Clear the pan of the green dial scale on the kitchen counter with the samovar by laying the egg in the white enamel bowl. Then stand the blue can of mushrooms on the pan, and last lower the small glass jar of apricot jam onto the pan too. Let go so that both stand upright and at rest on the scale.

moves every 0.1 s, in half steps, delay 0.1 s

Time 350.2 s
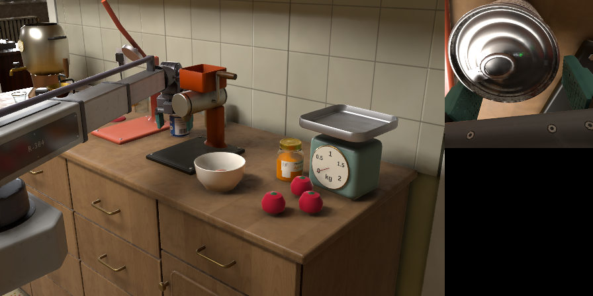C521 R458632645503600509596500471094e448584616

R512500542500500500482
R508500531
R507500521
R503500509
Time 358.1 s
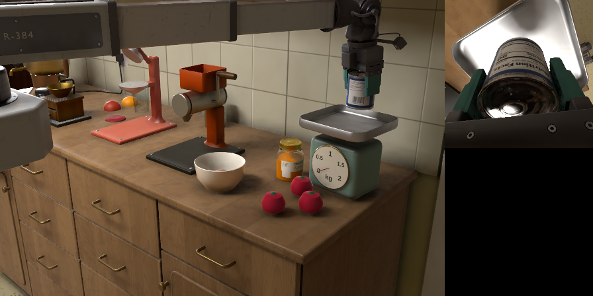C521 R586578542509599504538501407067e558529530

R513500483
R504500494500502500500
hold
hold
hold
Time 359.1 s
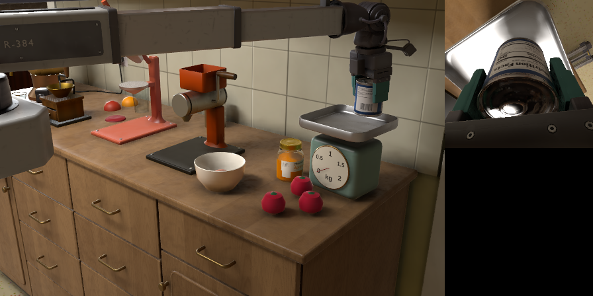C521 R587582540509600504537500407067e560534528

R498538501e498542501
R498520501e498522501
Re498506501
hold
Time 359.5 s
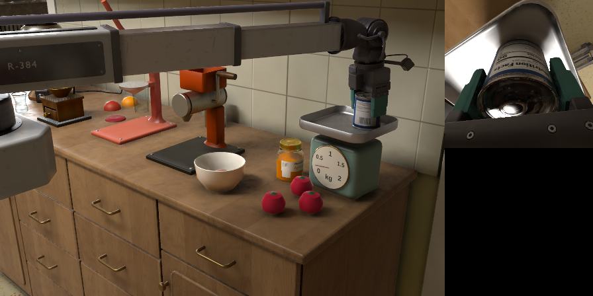C521 R587590540509599504537500407067e560542528

hold
hold
R500502500500500500519
hold
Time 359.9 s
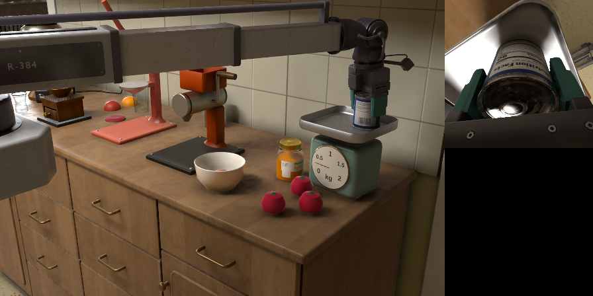C521 R587590540509599504537500407067e560542528

hold
hold
hold
hold
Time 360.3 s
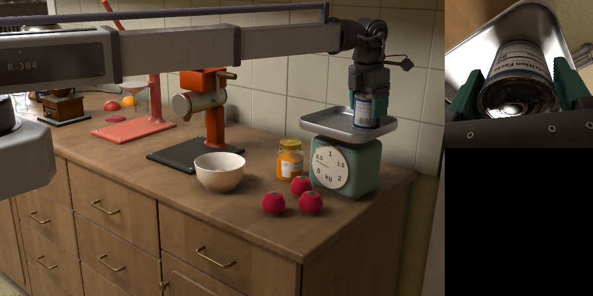C521 R587590540509599504537500407084e560542528

R497500499500500500508
R485500492
R468500487
R448500477
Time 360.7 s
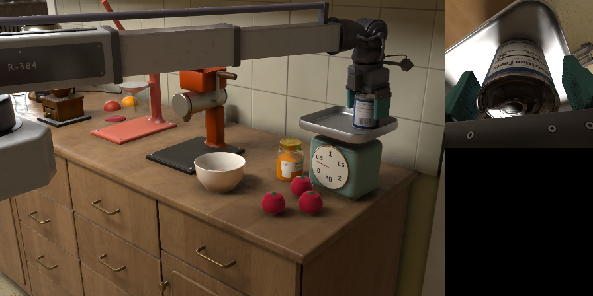C521 R585590539509599504537500407094e557542527

R432500474
R428500474499506498500
R434498480499514496500
R446498497498524494500
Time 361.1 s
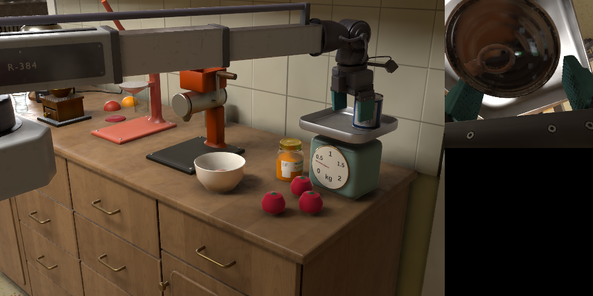C521 R573590534510599504534500406094e543542522

R456498515498532494500
R463500527497536492500
R466498531497538491500
R467498532497536491500
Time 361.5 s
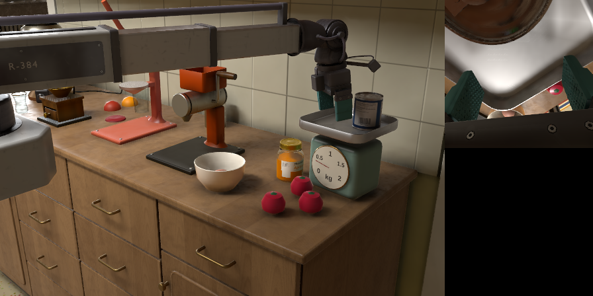C521 R564590537516599499513497401094e533542527

R469496532499536492500
R469496534499536492500
R469496534499536492500
R467498534497536492500
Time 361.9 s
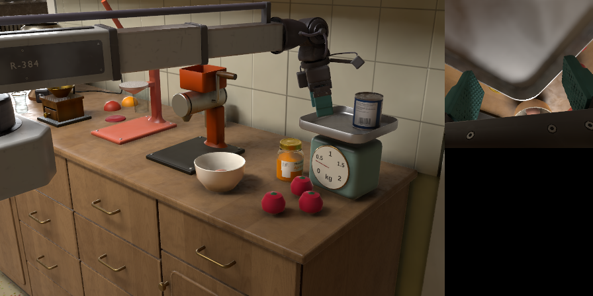C521 R558589544521598493487496401094e525542535

R467498534497536492500
R467498534497536491500
R467496532497536491500
R465496533499536490500
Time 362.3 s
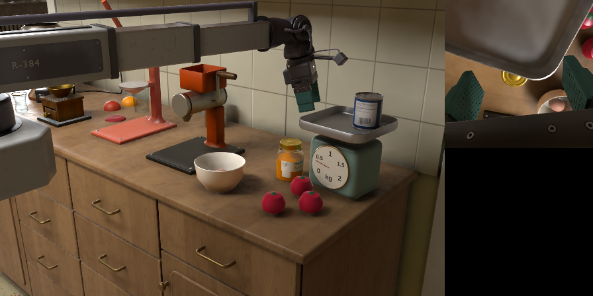C521 R552589550523596487466496406094e520542542

R465494533499536492500
R463496536497538492500
R465496535497536492500
R466496531497534492500
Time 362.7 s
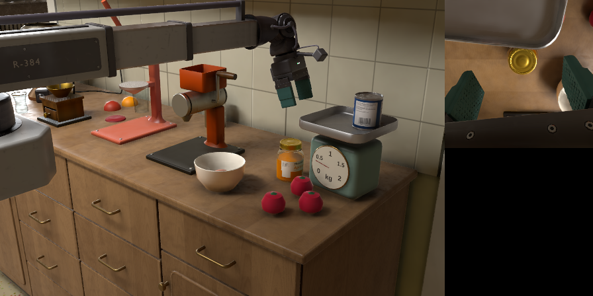C521 R544588557525594478440497420094e512542553

R469496527500530494500
R477496520499522496500
R484498514499514496500
R492500507
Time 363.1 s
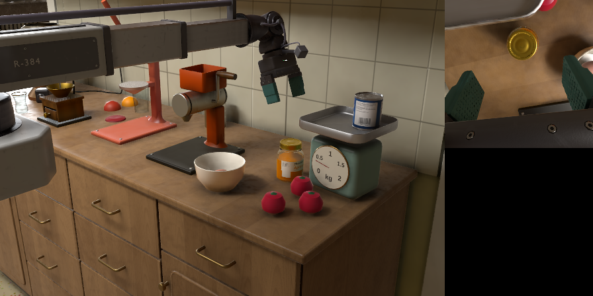C521 R539587562525593473427500432094e508542558

hold
R500500500
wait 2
R500502500
R500512500e502512499
